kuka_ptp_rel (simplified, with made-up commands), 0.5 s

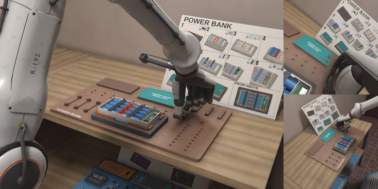R joints 24 15 113 24 21 -45, 628 -197 24, 0 0 -100, 99 -17 0, 15, tips 24 41 154, 25 92 156, 9 62 105, -14 57 94, -30 56 85. Torso joints 386. Camera -298 -366 527, 86 29 -43, 34 -94 4

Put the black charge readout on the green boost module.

PTP_REL {A1 0.01, A2 0.26, A3 0.08, A4 0.64, A5 -0.34, A6 -0.50}
GRIP(8.8)
SET_thumb({thumb_x 0.1, thumb_y 4.8, thumb_z 0.0})
SET_index({index_x 0.1, index_y -5.0, index_z 0.1})
